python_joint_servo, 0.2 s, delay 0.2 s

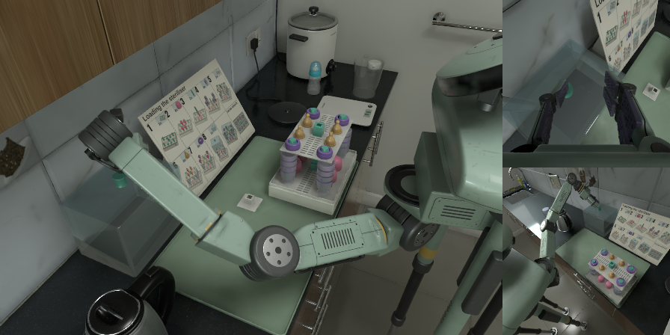R joints -44 99 54 59 70 94 39, 868 34 1127, 28 -62 -74, -91 -42 1, 56. Torso joints 616. Base. Camera 407 678 1701, 20 -75 -64, -97 -24 -2
arm.servo_j([-0.766, 1.722, 0.949, 1.024, 1.214, 1.648, 0.688])
arm.gripper.move(0.056)
torso.move(0.616)
base.move(0.000, 0.000, 0.000)

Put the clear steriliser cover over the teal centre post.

arm.servo_j([-0.652, 1.750, 0.969, 0.748, 1.237, 1.650, 0.871])
